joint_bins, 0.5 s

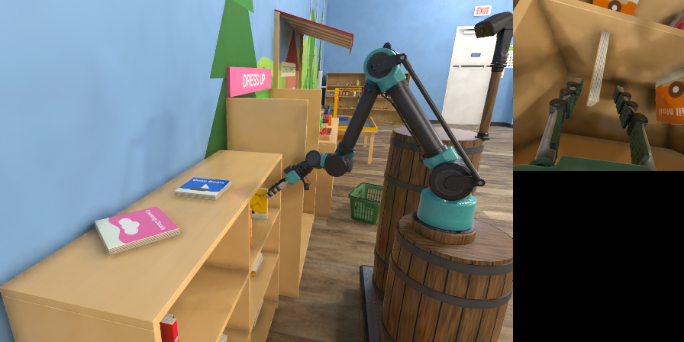R joints 109 36 161 22 44 -29, 51 -699 758, 1 -76 -65, 100 1 0, 56. Camera 1343 -415 1276, -92 -25 -30, -26 97 0

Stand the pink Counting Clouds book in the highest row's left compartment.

112 75 107 129 132 120 237
